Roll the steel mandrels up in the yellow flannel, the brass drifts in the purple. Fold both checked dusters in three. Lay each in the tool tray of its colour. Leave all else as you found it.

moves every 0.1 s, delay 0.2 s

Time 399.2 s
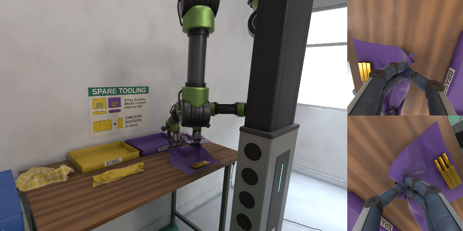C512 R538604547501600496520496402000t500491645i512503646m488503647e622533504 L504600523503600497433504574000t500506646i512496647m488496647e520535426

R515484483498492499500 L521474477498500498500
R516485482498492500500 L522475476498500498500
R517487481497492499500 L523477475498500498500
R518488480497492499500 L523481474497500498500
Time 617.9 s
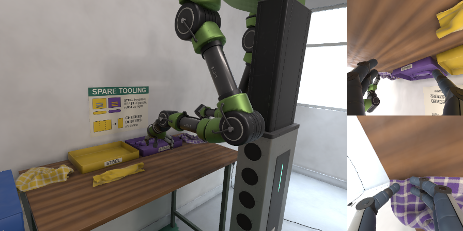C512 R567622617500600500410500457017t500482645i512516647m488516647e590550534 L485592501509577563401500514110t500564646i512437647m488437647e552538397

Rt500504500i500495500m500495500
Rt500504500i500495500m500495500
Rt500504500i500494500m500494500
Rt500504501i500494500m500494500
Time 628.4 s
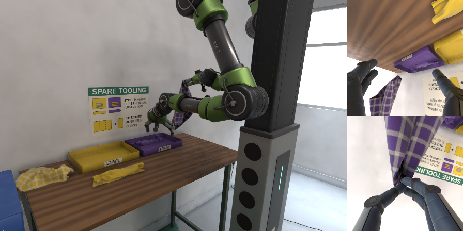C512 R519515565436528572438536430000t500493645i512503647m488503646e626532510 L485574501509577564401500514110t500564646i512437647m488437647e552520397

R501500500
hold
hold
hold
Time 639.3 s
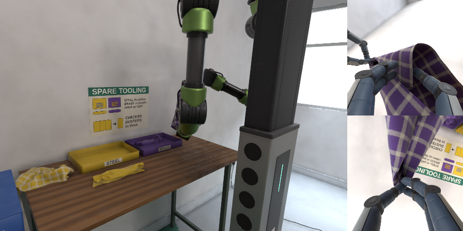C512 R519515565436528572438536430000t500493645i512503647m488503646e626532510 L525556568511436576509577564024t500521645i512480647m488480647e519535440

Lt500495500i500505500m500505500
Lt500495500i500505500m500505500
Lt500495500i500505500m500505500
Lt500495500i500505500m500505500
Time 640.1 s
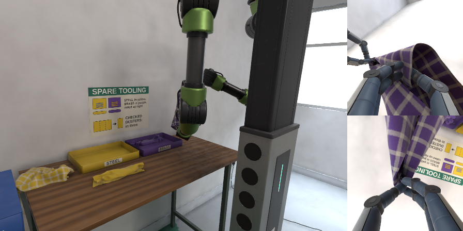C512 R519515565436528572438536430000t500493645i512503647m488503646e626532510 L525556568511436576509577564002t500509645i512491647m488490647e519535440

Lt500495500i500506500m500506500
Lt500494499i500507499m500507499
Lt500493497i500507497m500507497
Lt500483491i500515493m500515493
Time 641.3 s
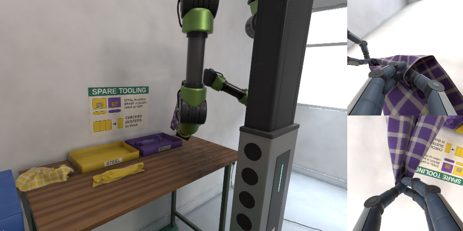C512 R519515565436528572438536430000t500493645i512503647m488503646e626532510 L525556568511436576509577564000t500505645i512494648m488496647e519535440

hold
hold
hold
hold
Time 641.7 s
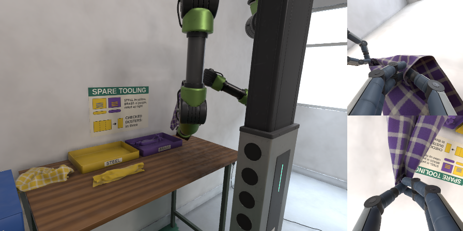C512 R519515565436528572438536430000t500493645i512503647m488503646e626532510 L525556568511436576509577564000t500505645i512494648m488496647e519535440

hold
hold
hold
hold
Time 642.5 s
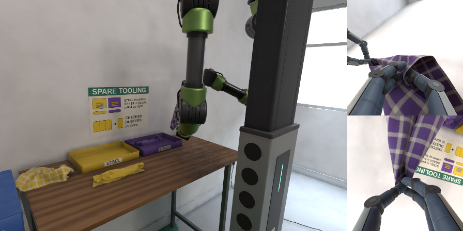C512 R519515565436528572438536430000t500493645i512503647m488503646e626532510 L525556568511436576509577564000t500505645i512494648m488496647e519535440

hold
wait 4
R500500499501500499500 L500498497498498503500
R501502499501499497500 L499498494495496506500
R501503499502499496500 L498497489491494511500
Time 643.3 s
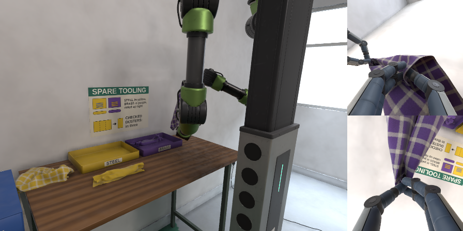C512 R519515565436528572438536430000t500493645i512503647m488503646e626532510 L525556568511436576509577564000t500505645i512494648m488496647e519535439

R502505498502498495500 L498497486487492514500
R502505498502498494500 L497496484485492517500
R502506498502498493500 L497495484484492517500
R502506499502498493500 L497495484483494517500
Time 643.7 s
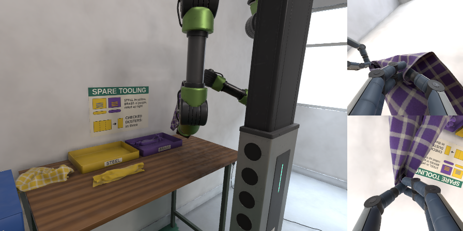C512 R519517565436529571440539430000t500493645i512503647m488503646e627532510 L524556565512445583496583556000t500505645i512494648m488496647e519535430

R502506499502498493500 L496495485483494517500
R502506499502498493500 L496495485483496517500
R501506499502498493500 L495495485484497516500
R501506499502498493500 L495495486484498515500
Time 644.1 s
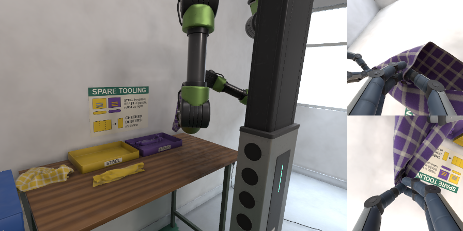C512 R520519565437533570445545430000t500493645i512502647m488503646e628532509 L523555561515464592475589539000t500505645i512494648m488496647e519534419

R501505499502498493500 L495496486485499514500
R501505499502497493500 L495495487486500514500
R501505499501497493500 L495496487487500514500
R501505499501497493500 L495496488488501513500
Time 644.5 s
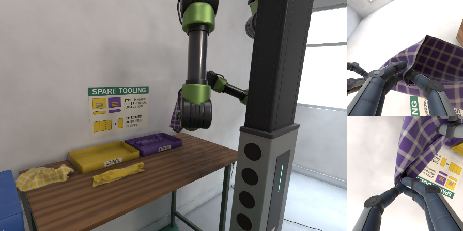C512 R520521565438537570450551429000t500493645i512502647m488503647e629531509 L521554557518483597460588523000t500505645i512494648m488496647e519532413

R501504499501497494500 L494496489489501513500
R501504499502497494500 L494496489490502512500
R501504498502497494500 L493496489492502512500
R501505498501497493500 L493496490494503511500t500475485
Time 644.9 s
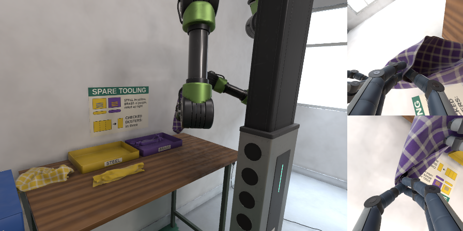C512 R520523565439541568457555428000t500493645i512502647m488503647e630531509 L519553553520499598447584512000t500505645i512494648m488496647e520531410

R501505499501497493500 L493497490495503511500
R500505499501497493500 L493497490497503511500
R500505499501497494500 L492497490498503513500
R500505499501497494500 L492496491498503514500
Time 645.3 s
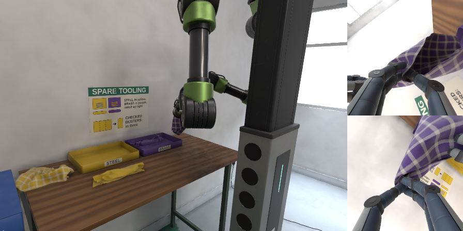C512 R520524564440544566463559428000t500493645i512502646m488503647e631531508 L517553550523508597437577508000t500505645i512494648m488496647e521531408

R501504499501497494500 L492496492498503516500
R501504499501497493500 L492496492498503517500
R501504499501497493500 L491496492499503519500
R500505499501497493500 L491497491499503520500
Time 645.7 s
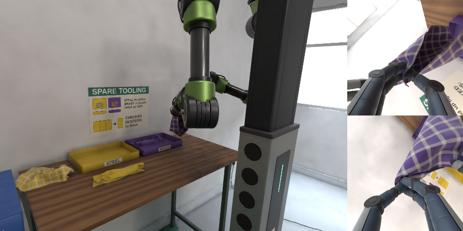C512 R520526564441548565470562427000t500493645i512502646m488503647e631531508 L515552547525514596426567509000t500505645i512494648m488496647e522530406

R500505498501497493500 L491496492498503521500
R500505498501497494500 L491496492498503521500
R500505498501497494500 L491496493498503521500
R500504499 L494498495498502515500
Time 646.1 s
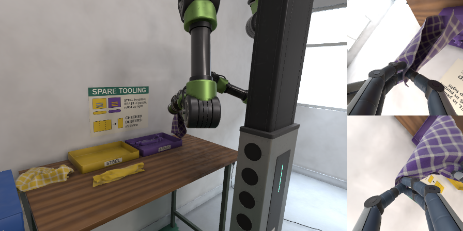C512 R520528564443552563478565427000t500493645i512502646m488503647e631530508 L511551544524522595412546512000t500505645i512494648m488496647e523529404

L497498497499501509500
hold
hold
hold
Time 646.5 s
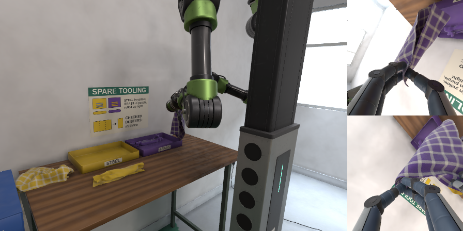C512 R520529564444554563482566427000t500493645i512502646m488503647e632530508 L509550543523526594407535513000t500505645i512494648m488496647e523529403

L500500499
hold
hold
hold
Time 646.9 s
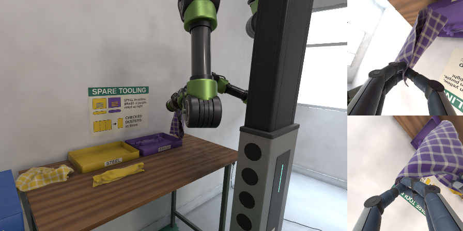C512 R520529564444554563482566427000t500493645i512502646m488503647e632530508 L509550543523526594407534513000t500505645i512494648m488496647e523529403

R500502499500499497500 L497498498499501507500
R500504499501498495500 L495497496498502514500
R500505499501497494500 L492496494497503520500
R500506499501497494500 L491497493497503523500
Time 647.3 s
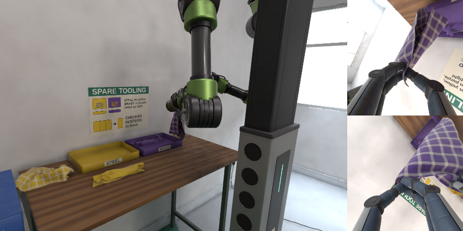C512 R520529564444555562483566427000t500493645i512502646m488503647e631530508 L509550543522527594406531513000t500505645i512494648m488496647e523529403

R500506499501497494500 L491497493496503523500
R501506499501497493500 L491497493496503523500
R500506499501497493500 L491496494495503522500
R500506498500496493500 L491496494495502521500
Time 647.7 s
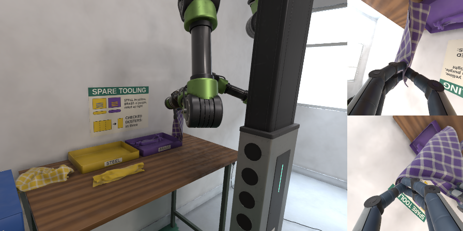C512 R520532563446558561490567427000t500493645i512502646m488503647e632530507 L506549541518535592402508516000t500504645i512494648m488496647e523528401

R500507498500496493500 L491497494495502520500
R500507498500496494500 L491497493495502519500
R499507498500496494500 L491498493495502517500
R499507498500496494500t500525486 L490498494494502516500
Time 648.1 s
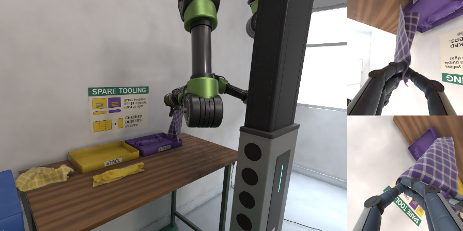C512 R520534563448562559498568427000t500493645i512502646m488503647e632530507 L503549539511543590403486519000t500504645i512494648m488496647e523528400

R499507498500496494500 L490498494494502514500
R499507498500496494500 L490497494493502513500
R500507499500496493500 L491498494493501512500
R500507499500496493500 L491498494493501512500
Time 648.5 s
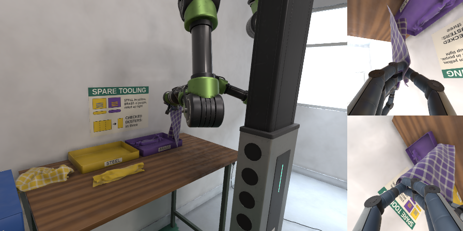C512 R519536562450565557506568427000t500494645i512502646m488503647e631530506 L500548537505550587407471523000t500504645i512494648m488496647e524528400

R500508499499496494500 L491498494492502511500
R499508498499496494500 L490498494492502511500
R499508498499496494500 L490498495492503510500
R499508497500496494500 L490498495492503510500
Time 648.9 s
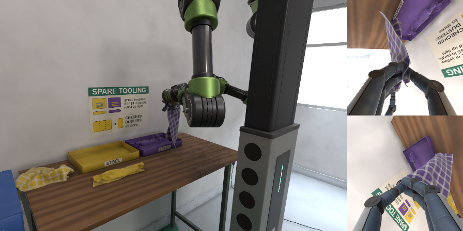C512 R519539562452569554514567427000t500494645i512502646m488503647e631530506 L496548536500557582412461527000t500504645i512494648m488496647e525528400

R499508498500496494500 L490498495492503509500
R499508498500496494500 L490498495491503509500
R499508498499495494500 L490498495491503509500
R499509498499495494500 L490499496491504508500
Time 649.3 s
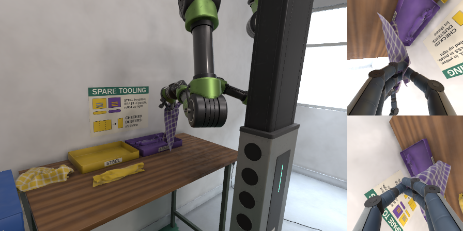C512 R518542561455573551522565427000t500494645i512502646m488503647e630531506 L492548534496565576418454534000t500504645i512494648m488496647e526528401

R499509498499495494500 L490499496492505508500
R498509498499495495500 L490499496492505507500
R499508497499496495500 L491498496493505507500
R499507498500496496500 L492498496494504506500
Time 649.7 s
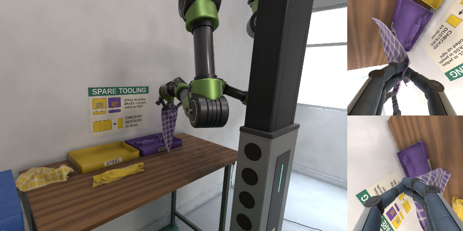C512 R518545561457577548530562428000t500494645i512502646m488503647e630531505 L489548533493571570424451543000t500504645i512495648m488496647e528529403

R500505498500497497500 L494499497495503505500
R500504499500498498500 L495499497497503503500
L497500498498502502500
hold
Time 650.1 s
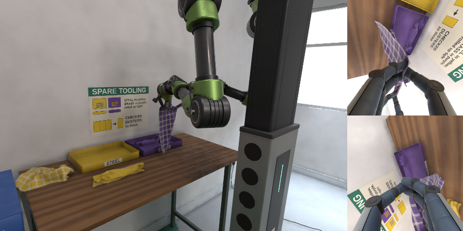C512 R517547560458578546535561429000t500494645i512502646m488503647e630531505 L487547532492574567429449548000t500504645i512495648m488496647e529529405

R501500500500500499500
hold
hold
hold
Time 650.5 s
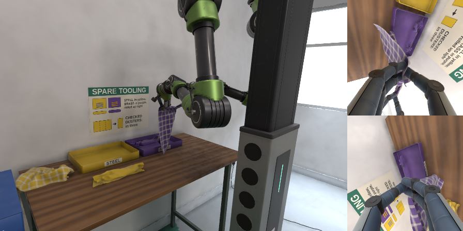C512 R517548560459579546536560429000t500494645i512502646m488503647e629531505 L486547532492575566430449550000t500504645i512495648m488496647e529529405

hold
hold
hold
hold
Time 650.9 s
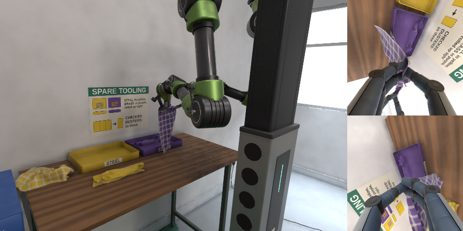C512 R517548560459579546536560429000t500494645i512502646m488503647e629531505 L486547532492575566430449550000t500504645i512495648m488496647e529529405

hold
hold
hold
hold
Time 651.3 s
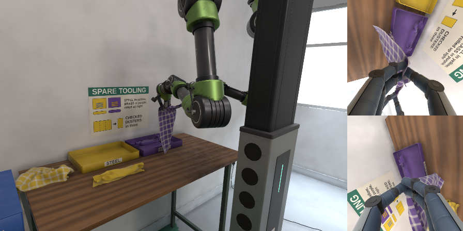C512 R517548560459579546536560429000t500494645i512502646m488503647e629531505 L486547532492575566430449550000t500504645i512495648m488496647e529529405

hold
hold
hold
hold
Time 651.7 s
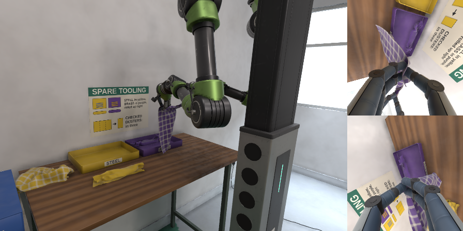C512 R517548560459579546536560429000t500494645i512502646m488503647e629531505 L486547532492575566430449550000t500504645i512495648m488496647e529529405

hold
hold
hold
hold
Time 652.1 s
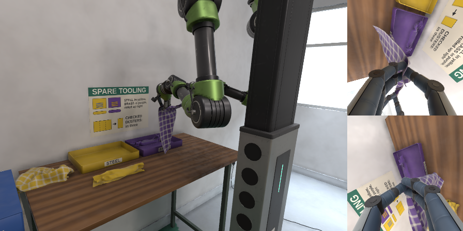C512 R517548560459579546536560429000t500494645i512502646m488503647e629531505 L486547532492575566430449550000t500504645i512495648m488496647e529529405

hold
hold
hold
hold
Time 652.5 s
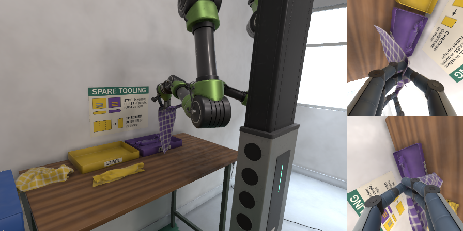C512 R517548560459579546536560429000t500494645i512502646m488503647e629531505 L486547532492575566430449550000t500504645i512495648m488496647e529529405

hold
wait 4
R501500500497501503500
R501500500494501506500
R501499500490502511500
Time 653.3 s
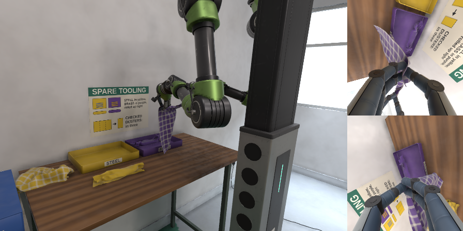C512 R517548560458579545535560428000t500494645i512502646m488503647e629531505 L486547532492575566430449550000t500504645i512495648m488496647e529529405

R501499499487502515500
R501499499484504518500
R500500499483504519500
R501500499483505518500
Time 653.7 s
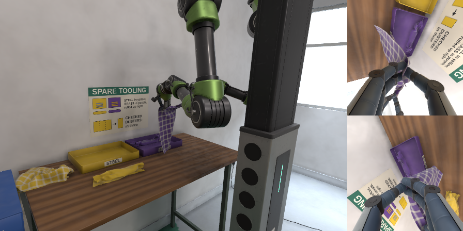C512 R517548560448577537526555420000t500494645i512502646m488503647e632530502 L486547532492575566430449550000t500504645i512495648m488496647e529529405

R500500500483505517500
R500499500483506515500
R500500500482506514500
R501500500482506512500
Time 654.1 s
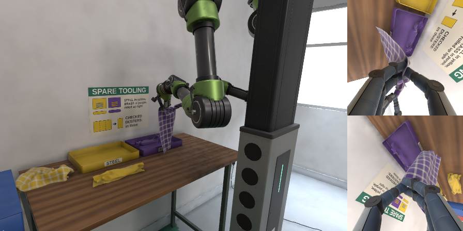C512 R517548560435572526511542410000t500494645i512502647m488503647e634529498 L486547532492575566430449550000t500504645i512495648m488496647e529529405

R501500500481506510500
R501499500481507508500
R500499500480508508500
R500499500480508507500
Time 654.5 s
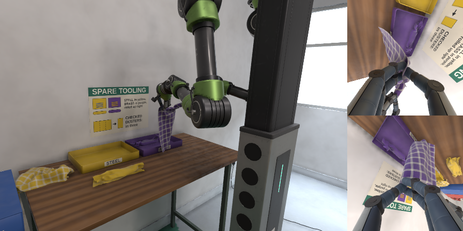C512 R517548560428567515499522402000t500494645i512502647m488503646e633529495 L486547532492575566430449550000t500504645i512495648m488496647e529529405

R501500501479509507500
R501500500479509507500
R501500500479510507500
R501500500479510507500
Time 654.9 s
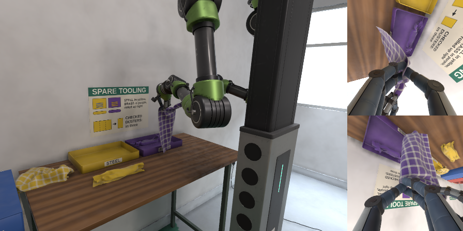C512 R517548560424564509490501401000t500494645i512502646m488503646e630529493 L486547532492575566430449550000t500504645i512495648m488496647e529529405

R501500500479511508500
R501501500479511508500
R501501500479512507500
R501501500480512507500
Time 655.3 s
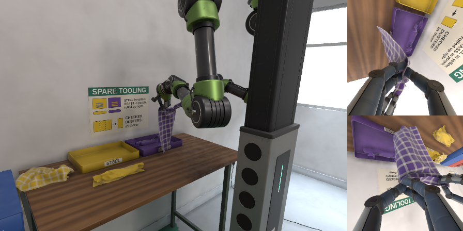C512 R517548560419558504479478405000t500494645i512502647m488503646e627530493 L486547532492575566430449550000t500504645i512495648m488496647e529529405

R501500500481512507500
R501500499481511506500
R501500500481511506500
R501500500480511505500
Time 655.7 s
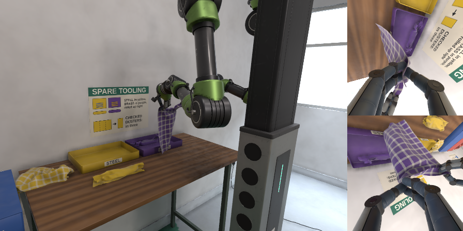C512 R517548560415552503470456415000t500494645i512502647m488503646e626530492 L486547532492575566430449550000t500504645i512495648m488496647e529529405

R501500500480512505500
R501500500479512504500
R500500499479512504500
R500500499479511503500
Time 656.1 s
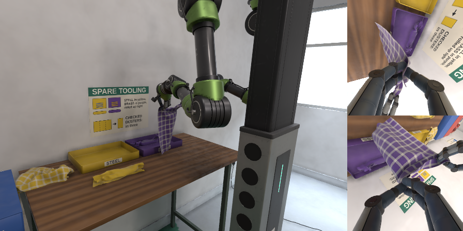C512 R517548560412547503464437431000t500494645i512502647m488503646e624531492 L486547532492575566430449550000t500504645i512495648m488496647e529529405

R501500499478511503500
R501499500478511503500
R501499500478511503500
R500499500478511502500
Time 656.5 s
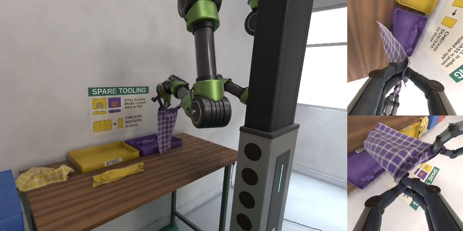C512 R517548560410544504459422453000t500494645i512503647m488503647e621532493 L486547532492575566430449550000t500504645i512495648m488496647e529529405

R500500499480510502500
R500500499485508501500
R501500499
hold
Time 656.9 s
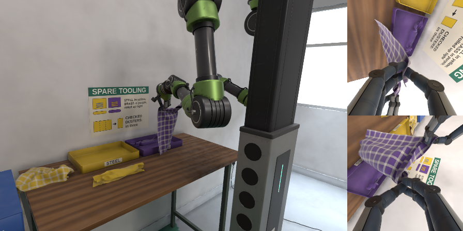C512 R517548560410543504458413476000t500494645i512503647m488503647e618532494 L486547532492575566430449550000t500504645i512495648m488496647e529529405

hold
hold
hold
hold
